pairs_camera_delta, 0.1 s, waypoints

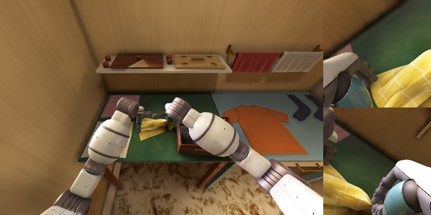R 49 79 757, 1 69 73, -1 -73 69, 0, tips 22 54 150, 30 70 153, 6 67 152. L -139 103 815, -1 79 62, 0 62 -79, 100, tips 21 3 153, 29 -119 154, 6 -115 155. Base. Head 0 46. Camera 683, 0 -70 -72

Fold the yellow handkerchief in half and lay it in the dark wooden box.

R: position x=+0 y=+0 z=+1 thumb thumb_x=+2 thumb_y=+15 thumb_z=-6 index index_x=+0 index_y=-13 index_z=-5 middle middle_x=+0 middle_y=-2 middle_z=-1 | L: position x=+0 y=-8 z=+11 rotation rx=+0.1 ry=+0.1 rz=+0.0 grip=+3 thumb thumb_x=+0 thumb_y=+0 thumb_z=+0 index index_x=+0 index_y=+0 index_z=+1 middle middle_x=+0 middle_y=-6 middle_z=+0 | base forward=+1 left=+0 turn_left=+0.0 | head pan=-0.2 tilt=+0.0
